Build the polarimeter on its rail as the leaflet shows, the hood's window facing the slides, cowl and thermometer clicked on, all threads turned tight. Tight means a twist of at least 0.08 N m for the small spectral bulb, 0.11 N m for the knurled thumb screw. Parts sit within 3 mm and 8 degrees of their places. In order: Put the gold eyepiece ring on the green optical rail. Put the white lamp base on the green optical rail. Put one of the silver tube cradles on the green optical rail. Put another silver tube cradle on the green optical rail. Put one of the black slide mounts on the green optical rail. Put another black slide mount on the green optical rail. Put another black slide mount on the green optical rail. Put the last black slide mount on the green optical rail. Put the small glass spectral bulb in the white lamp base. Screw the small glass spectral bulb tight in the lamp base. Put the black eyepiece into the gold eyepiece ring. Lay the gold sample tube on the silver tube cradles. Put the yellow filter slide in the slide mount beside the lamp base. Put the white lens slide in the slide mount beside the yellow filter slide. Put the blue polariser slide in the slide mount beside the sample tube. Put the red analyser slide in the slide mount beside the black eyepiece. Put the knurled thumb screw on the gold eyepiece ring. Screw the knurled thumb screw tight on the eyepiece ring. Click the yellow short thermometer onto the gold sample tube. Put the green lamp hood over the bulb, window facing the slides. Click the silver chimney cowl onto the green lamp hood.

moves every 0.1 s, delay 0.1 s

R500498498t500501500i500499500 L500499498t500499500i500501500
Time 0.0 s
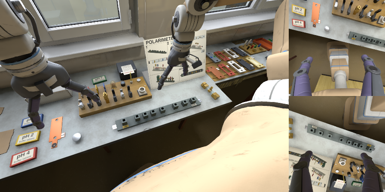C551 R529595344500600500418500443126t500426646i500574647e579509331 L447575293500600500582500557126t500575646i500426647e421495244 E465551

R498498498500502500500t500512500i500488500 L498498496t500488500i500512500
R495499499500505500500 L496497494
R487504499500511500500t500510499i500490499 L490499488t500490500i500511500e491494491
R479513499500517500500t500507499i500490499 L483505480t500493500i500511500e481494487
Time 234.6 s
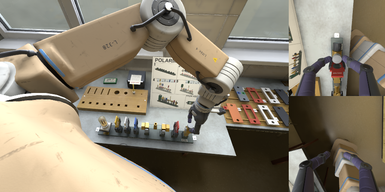C550 R603612223499600499461499408035t500474646i500525647e622522178 L550630310500600500524500403031t500524646i500477646e504531320 E541550

L498499499500443501500
L498499500500443500500
L498499500501443500500
L498499500500443501500
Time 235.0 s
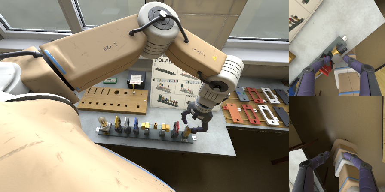C550 R603612223499600499461499408035t500474646i500525647e622522178 L550630310500600499588500452033t500525646i500476646e502536322 E541550

L498499499500444501500e501508499
L498499499500444500500e500502500
L499499499501444500500e502499498
L499498500500444501500e503499498
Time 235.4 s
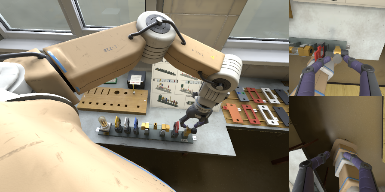C550 R603613223499600499461499408035t500474646i500525647e622523178 L550631310500600499598500521033t500525646i500476646e502539323 E541550

L498498499500443501500e501501498
L498498500500442500500
L498499499500444500500e501501500
L498499500500444501500e503498498
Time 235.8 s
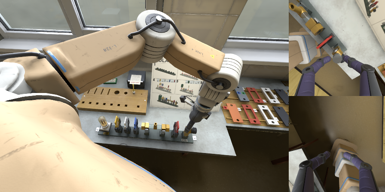C550 R603612223499600499461499408035t500474646i500525647e622522178 L550630310500600498550501586033t500525646i500476646e502539323 E541550

L499499500500444501500e503500498
L499499499500444501500e502502498
L499497500501443500500e500499498
L498499500501444500500e501501499
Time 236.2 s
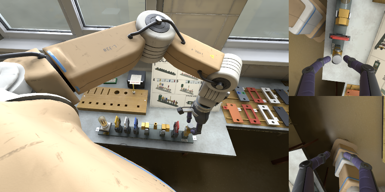C550 R603612223499600499461499408035t500474646i500525647e622522178 L550630310500600499472501596033t500525646i500476646e502538323 E541550

L498499500500443500500e501501500
L498499500500446500500e501501499
L498499500500466500500
L498499499500488500500
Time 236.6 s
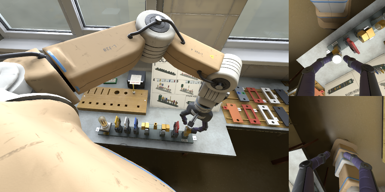C550 R603612223499600499461499408035t500474646i500525647e622522178 L550630310501600500413501549033t500525646i500476646e502538323 E541550

L498499499500498500500
hold
Lt500495500i500505500
hold
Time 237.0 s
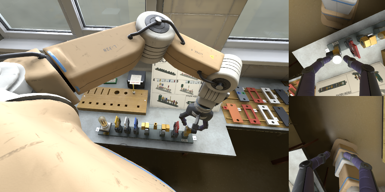C550 R603612223499600499461499408035t500474646i500525647e622522178 L550630310500600499411501545028t500523646i500478647e502539323 E541550

Lt500495500i500505500
Lt500495500i500505500
Lt500495500i500505500
Lt500496499i500506498
Lt500487494i500520491
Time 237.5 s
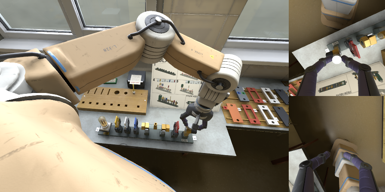C550 R603612223499600499461499408035t500474646i500525647e622522178 L550630310500600499411501545021t500519646i500482647e502539323 E541550

Lt500478489i500532483
Lt500475487i500535480
Li500536480
hold
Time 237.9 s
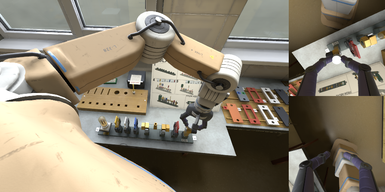C550 R603612223499600499461499408035t500474646i500525647e622522178 L550630310500600499411501545018t500517645i500483646e502539323 E541550

Lt500477489
L498498500500503500500
L498500500500523500500
L498502499500544500500e505491495
L498502499499555499500
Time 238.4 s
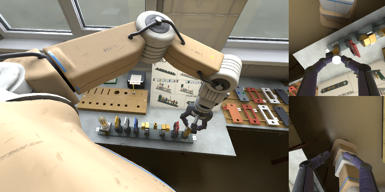C550 R603612223499600499461499408035t500474646i500525647e622522178 L550631310500600499423501563018t500517645i500483646e502537322 E541550

L498501499499556499500
L498501500500557500500
L498502499500556500500
L498501499500557499500
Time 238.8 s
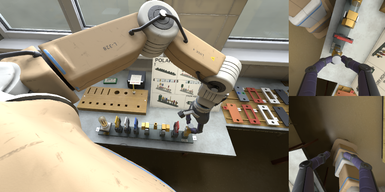C550 R603612223499600499461499408035t500474646i500525647e622522178 L550631310500600499503501600018t500517645i500483646e504532320 E541550

L498501499499557499500e503496495
L498502499500557500500e503500496
L498501499500557500500e502503498
L497501499500558500500e501504500
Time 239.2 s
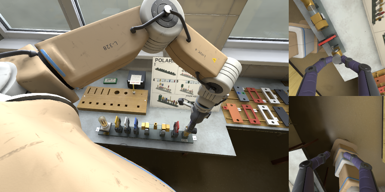C550 R603612223499600499461499408035t500474646i500525647e622522178 L550630310500600499575501566018t500517645i500483646e504530319 E541550

L498502499499558499500e500504501
L498502499499556499500e501502499
L497501499500557500500e502502498
L497501499500556500500e502503498
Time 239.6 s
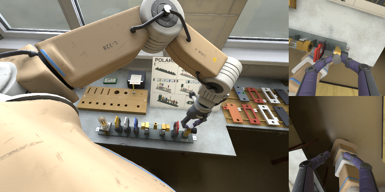C550 R603612223499600499461499408035t500474646i500525647e622522178 L550631310500600499599500490018t500517645i500483646e504530319 E541550

L498502499500557500500e501503500
L498501499500557499500e501503499
L497501499500557499500e501501499
L497502500499557500500e502503498
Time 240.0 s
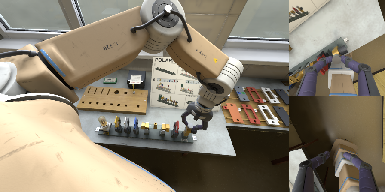C550 R603612223499600499461499408035t500474646i500525647e622522178 L550630310500600500568500427018t500517645i500483646e504530319 E541550

L498502500499557500500
L498501500500556500500
L497501500500554499500
L497501500500534499500
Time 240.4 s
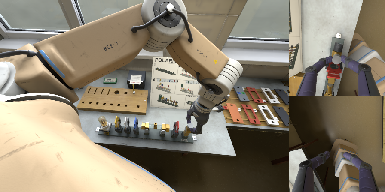C550 R603612223499600499461499408035t500474646i500525647e622522179 L550631310500600500484500401018t500517645i500483646e505527317 E541550

L497501500500514500500
hold
hold
L498499500t500482492i500528487
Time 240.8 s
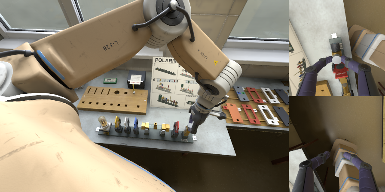C550 R603612223499600499461499408035t500474646i500525647e622522179 L550631310500600500472500404018t500517645i500483646e505526317 E541550

L498497500t500494498i500510497
Lt500501500i500499500
L498498500500496500500t500503500i500497500
L498498500500476500500t500504500i500496500
L498498500500454500500
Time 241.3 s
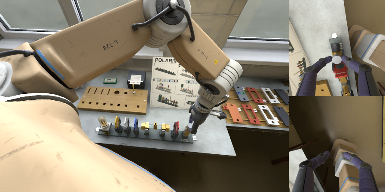C550 R603612223499600499461499408035t500474646i500525647e622522178 L550630310500600500478500403024t500521646i500480646e505526317 E541550

L498499499500444500500
L498499499500441500500t500501500i500498500
L498499499500441500500t500501500i500498500
L498499499500441501500t500502500i500498500
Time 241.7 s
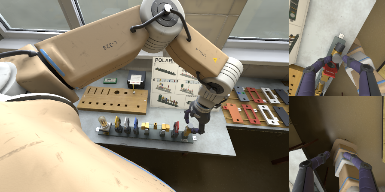C550 R603612223499600499461499408035t500474646i500525647e622522178 L550630310500600499555500417029t500523646i500478646e503532320 E541550

L498499500500441501500
L498499500500441500500
L498499499501442500500
L498499499500441501500e501509500
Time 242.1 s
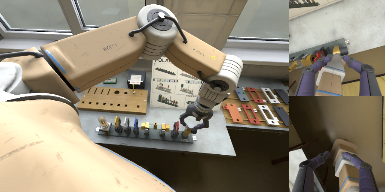C550 R603612223499600499461499408035t500474646i500525647e622522178 L550630310500600499600500498032t500525646i500476646e502538323 E541550

L498499499500442501500e502502498
L499499500500441501500e501501497
L499499499501442500500e501501498
L498499499501441500500e501500499
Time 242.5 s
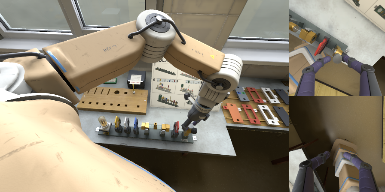C550 R603612223499600499461499408035t500474646i500525647e622522178 L550630310500600499575501566032t500525646i500476646e502538323 E541550

L498499500500441500500e500500500
L499498500500440500500e501502499
L499499500500441501500e503501497
L498499499500442501500e503499497
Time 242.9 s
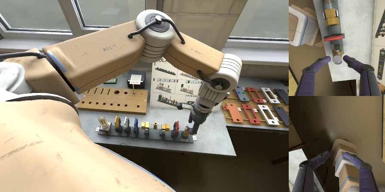C550 R603612223499600499461499408035t500474646i500525647e622522178 L550630310500600499488501599032t500525646i500476646e502538322 E541550

L498498499500442500500
L498498500500441500500e501502501
L498499500500441500500e501500499
L499499500500441500500e502500499
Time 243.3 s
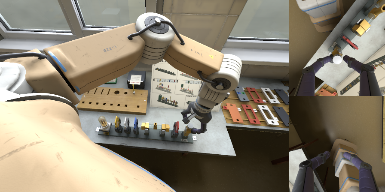C550 R603612223499600499461499408035t500474646i500525647e622522178 L550630310500600499424501565032t500525646i500476646e502539323 E541550

L498499500500441500500e501500499
L498499500500445501500e502500497
L498498500500464500500
hold
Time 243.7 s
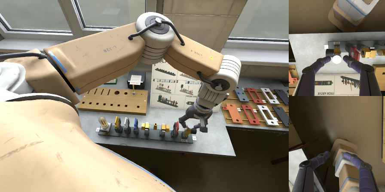C550 R603612223499600499461499408035t500474646i500525647e622523178 L550631310500600499400500492032t500525646i500476646e502539323 E541550

hold
hold
L498500501t500496500i500505500
L499499501500500500500
Lt500496500
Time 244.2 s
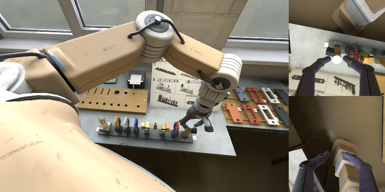C550 R603612223499600499461499408035t500474646i500525647e622522178 L550630310501600499401501487028t500523646i500478646e502539323 E541550

Lt500496500i500505500
L498499500t500496500
L498499500500504500500t500501500i500501500
L498501500500524500500t500491497i500513495
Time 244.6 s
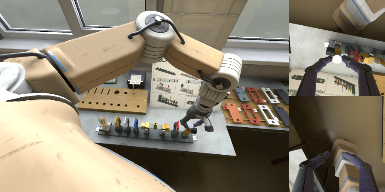C550 R603612223499600499461499408035t500474646i500525647e622522178 L550630311500600499401500489022t500520646i500482647e502538323 E541550

L498503500500547500500t500482492i500526487e505491495
L498502499500559499500t500475488i500535480
L498501499500562499500i500534481
L498501499499561499500
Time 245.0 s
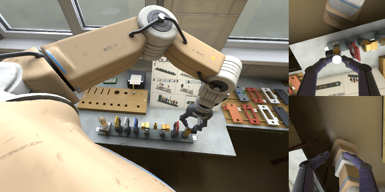C550 R603612223499600499461499408035t500474646i500525647e622522178 L550631311501600499421501561018t500518645i500484645e503534321 E541550

L497501499500560500500i500534482
L497500500500562500500
L497500500500562500500e503498496
L497501500500561499500e501503499
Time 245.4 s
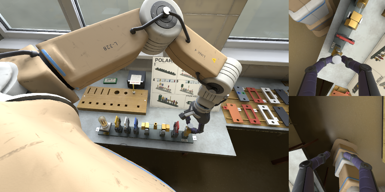C550 R603612223499600499461499408035t500474646i500525647e622522179 L550631311500600499497501600018t500518645i500483645e504531320 E541550

L497501500500560499500e501501499
L497500500500562500500e503501496
L497501500500562500500e502502498
L497501501500561500500e502503498
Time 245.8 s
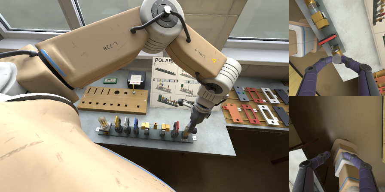C550 R603612223499600499461499408035t500474646i500525647e622522179 L550631310500600499567501575018t500518645i500483645e504530319 E541550

L497500501500562499500e501504499
L497501501500561499500e500504501
L497500501500562499500e501503499
L498499501500561500500e503500496
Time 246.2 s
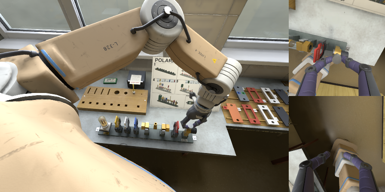C550 R603612223499600499461499408035t500474646i500525647e622522179 L550631310500600499599500484018t500518645i500483645e504531320 E541550

L498498501500562500500e502499497
L498498501500561499500e501498498
L498498501500557499500e500500500
L498498501500537499500
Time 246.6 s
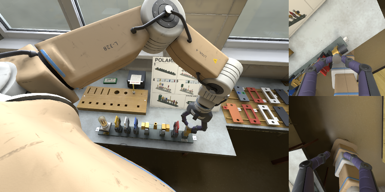C550 R603612223499600499461499408035t500474646i500525647e622522178 L550631310499600500560500420018t500518645i500483645e504530319 E541550

L499498501
hold
L500498501500500500500
hold
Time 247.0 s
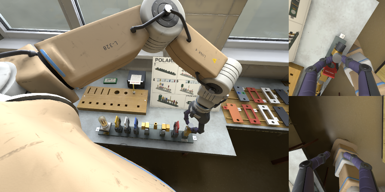C550 R603612223499600499461499408035t500474646i500525647e622522178 L550631311499600499541500409017t500518645i500484645e504530319 E541550

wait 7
Lt500488496i500518493
L500497500t500501500i500501500
Lt500502500i500498500
L499497500t500503500i500496500
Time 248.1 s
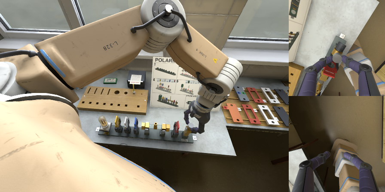C550 R603612223499600499461499408035t500474646i500525647e622522178 L550631311499600499541500409023t500521645i500482646e504530319 E541550

L499493500t500509500i500489500
L499489500500501499500t500511500i500488500
L500487499500509495500t500507500i500492500
L503487498500518491500
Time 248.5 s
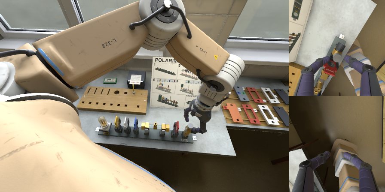C550 R603612223499600499461499408035t500474646i500525647e622522178 L550627311504600500532498405043t500531645i500471646e502527320 E541550

L507491498501527487500
L510498498503531484500
L507514498503525487500
L503528499502515492500
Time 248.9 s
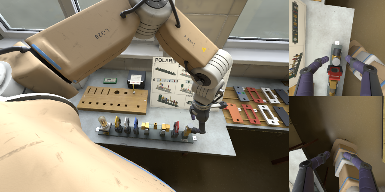C550 R603612223499600499461499408035t500474646i500525647e622522178 L555629309522598498495499400043t500531646i500471646e498525325 E541550

L500529500501508496500
L499523499500504497500
L498515499
L498510500
